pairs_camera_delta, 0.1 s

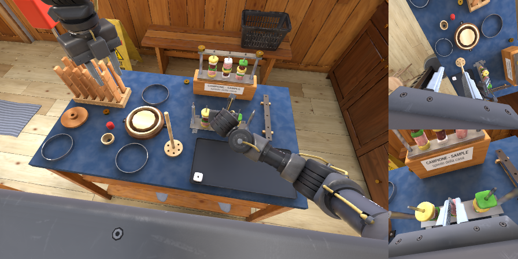R 122 -68 809, 10 -23 97, 99 13 -7, 13. L -227 -143 485, 0 53 85, 71 -59 37, 44. Base. Head 7 58. Camera 756, 0 -53 -85

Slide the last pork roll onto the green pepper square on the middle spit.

R: position x=+1 y=+6 z=+9 rotation rx=-0.8 ry=+0.1 rz=-0.2 | L: position x=+0 y=-1 z=+2 rotation rx=-0.1 ry=+0.0 rz=+0.0 | base forward=+0 left=+0 turn_left=+0.0 | head pan=-0.1 tilt=+0.0
